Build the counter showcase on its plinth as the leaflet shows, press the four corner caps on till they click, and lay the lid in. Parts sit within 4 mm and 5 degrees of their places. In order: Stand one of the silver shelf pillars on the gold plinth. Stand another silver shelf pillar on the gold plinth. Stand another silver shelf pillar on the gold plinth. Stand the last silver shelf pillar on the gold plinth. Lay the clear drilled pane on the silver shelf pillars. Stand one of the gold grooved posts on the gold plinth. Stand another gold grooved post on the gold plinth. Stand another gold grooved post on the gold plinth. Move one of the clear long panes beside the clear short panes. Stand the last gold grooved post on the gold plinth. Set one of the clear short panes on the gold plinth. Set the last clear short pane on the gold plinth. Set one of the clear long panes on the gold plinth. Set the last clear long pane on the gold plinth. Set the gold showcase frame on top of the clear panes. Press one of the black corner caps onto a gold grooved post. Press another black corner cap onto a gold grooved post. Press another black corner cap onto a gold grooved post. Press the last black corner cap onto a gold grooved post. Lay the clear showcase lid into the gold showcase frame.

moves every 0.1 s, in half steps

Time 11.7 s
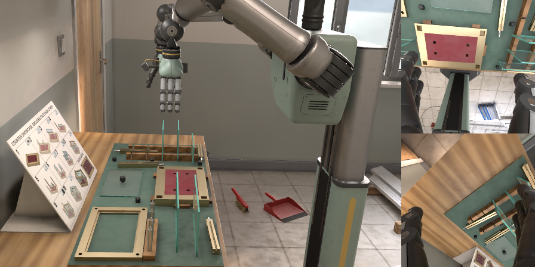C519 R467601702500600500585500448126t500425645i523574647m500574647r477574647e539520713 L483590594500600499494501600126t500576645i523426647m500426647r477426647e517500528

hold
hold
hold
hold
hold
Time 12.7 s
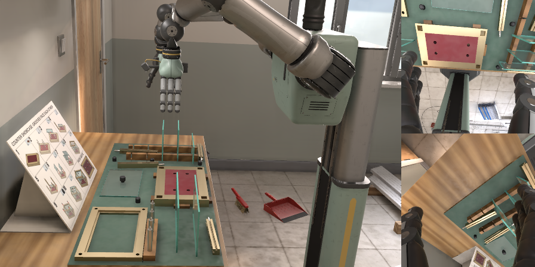C519 R467601701500600500585500448126t500425645i523574647m500574647r477574647e539520713 L483590594500600500494500600126t500576645i523423645m500426647r477423645e517500528

Li500481489r500481489
Li500486491r500486491
Li500490492r500490492
Li500492493r500492493
R502498499 Li500494495r500494495
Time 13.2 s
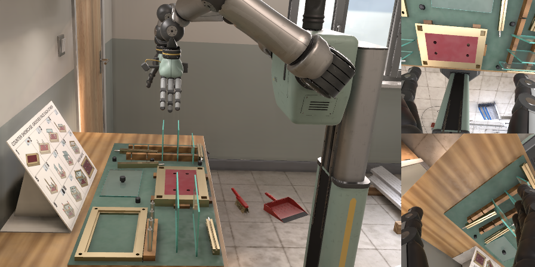C519 R467601701500600500585500448126t500425645i523574647m500574647r477574647e539520713 L483590594500600500494501600126t500576645i523401632m500426647r477401632e517500528

R503498497 L503500497t500499500m500501500
R511502484 L501508482500504500500t500495500m500505500e502498492
R522506467 L500520458500508500500t500492500m500508500e500498473
R534510447 L499532433500512500500t500490500m500510500
R540514433 L497540416500514500500t500489500m500510500
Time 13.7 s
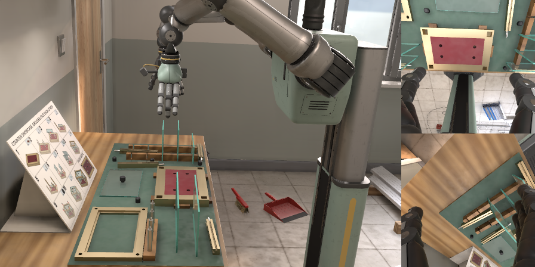C519 R471603695499600500585500448126t500425645i523574647m500574647r477574647e541521714 L483594586500600499500501600117t500568645i523397629m500434647r477397629e517500521

R543516429 L497546410502516501500t500491500m500510500
R542516433500500500500 L497546410502516501500t500493500m500511500
R538514442 L497546412500516500500t500494500m500511500
R533512451500500500500e497498497 L497546412500516500500t500494500m500511500
R526508460e495494494 L497546412500516500500t500493499m500511500
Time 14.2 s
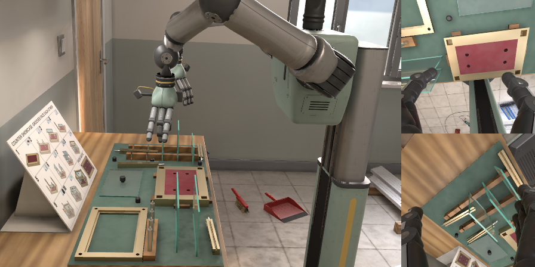C519 R481608679499600501585501448126t500425645i523574647m500574647r477574647e543523716 L481608561501600500515500599090t500557646i523397629m500450647r477397629e517506501

R520506466 L497546410500516500500t500493499m500511500
R514504479 L496548407500518500500t500492499m500512500
R507500492 L496548407500518500500t500492500m500512500
L495546409499516502500t500491500m500512500e513536441
L497546410499516502500t500491500m500512500e512552437
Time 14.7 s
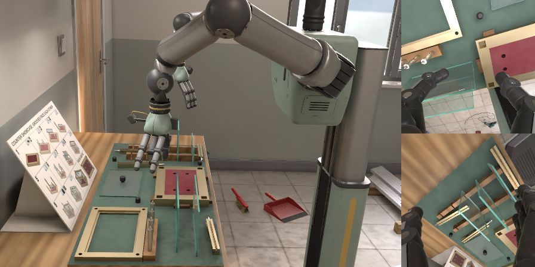C519 R484609674499600500585501448126t500425645i523574647m500574647r477574647e542523716 L480621537501600500531500595063t500547645i523397629m500467647r477397629e521513484

L498544414500516500500t500491500m500512500e514556437
L498540420500514500500t500491500m500506500e515550448
L499534433500510500500t500490500m500505500
L499526448500508500500t500489500
L499518462499508502500t500488500
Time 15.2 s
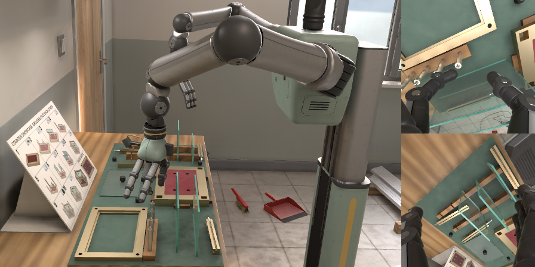C519 R484609674499600500585501448126t500425645i523574647m500574647r477574647e542523716 L479631517501600501542499591039t500534645i523397629m500478647r477397629e526524471

L500514471499506502500
L503506484t500495499i500502502m500510497r500502502
Lt500499500i500500501m500501500r500500501
Lt500497500m500499500
R502498499 Lt500496499m500502499
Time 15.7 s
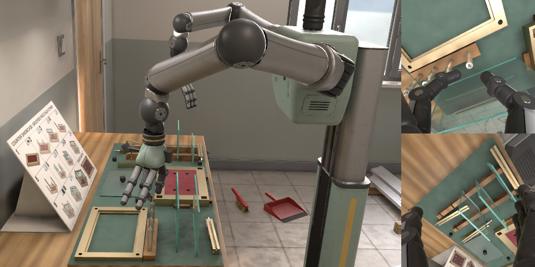C519 R484609674499600500585501448126t500425645i523574647m500574647r477574647e542523716 L479633513501600501545499589027t500527645i523397629m500482646r477397629e527525469

Lt500490497i500504503m500513495r500504503
Lt500498500i500499499m500498500r500499499
Lt500500501i500497497m500494502r500497497
R502498501 Li500496496r500496496
Lt500501501i500496496r500496496
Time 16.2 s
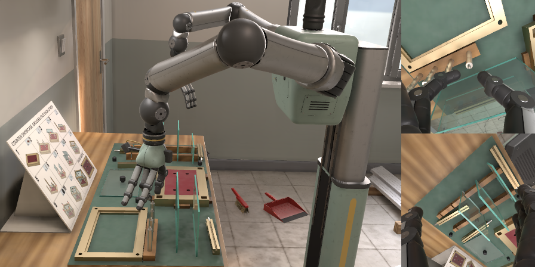C519 R483609674499600500585501448126t500425645i523574647m500574647r477574647e542523716 L479633513500600500545499589025t500523645i523401632m500481646r477401632e527525469

hold
hold
L502514501
L502532501
L500540500498500499500
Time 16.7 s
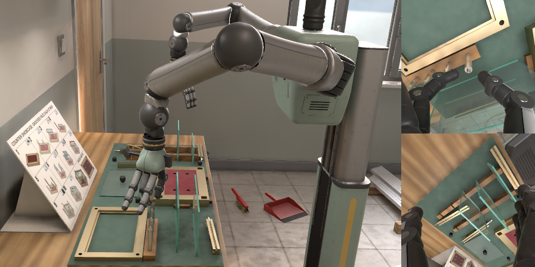C519 R484609674499600500585501448126t500425645i523574647m500574647r477574647e542523716 L478638513501600500545499589026t500523645i523401633m500479647r477401633e526527470

L500540500
L502532501
L502522499
hold
L502502499
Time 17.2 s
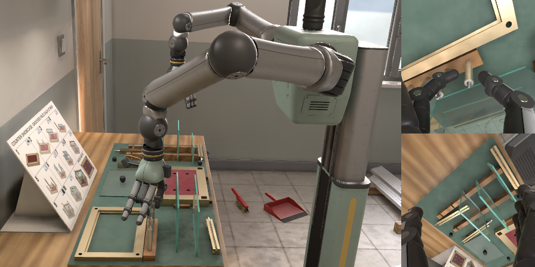C519 R483609674499600500585501448126t500425645i523574647m500574647r477574647e542523716 L478644514501600500545500589026t500523645i523401633m500479647r477401633e524531471

Lt500498500i500496497m500502500r500496497
Lt500495500m500505500
Lt500495500
Lt500495500m500505500
Lt500495500m500505500
